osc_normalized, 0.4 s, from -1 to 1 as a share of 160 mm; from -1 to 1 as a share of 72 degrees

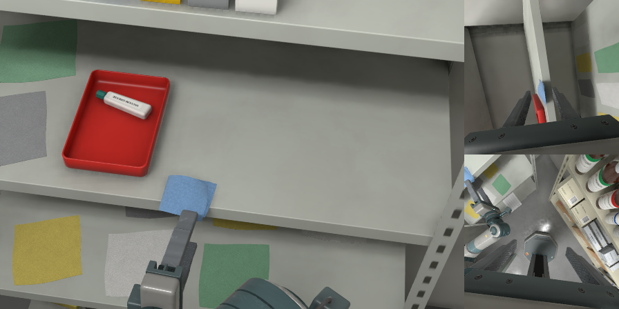R 441 44 271, 0 0 -100, 0 -100 0, 128. L 618 412 19, 73 65 -21, -16 -14 -98, 55. Camera 305 -107 997, 37 49 -79, 80 -59 1

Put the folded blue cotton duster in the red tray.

[0.000, 0.000, 0.000, 0.000, 0.000, 0.000, -1.00, 0.043, 0.041, -0.042, 0.036, -0.042, 0.000, 0.19]
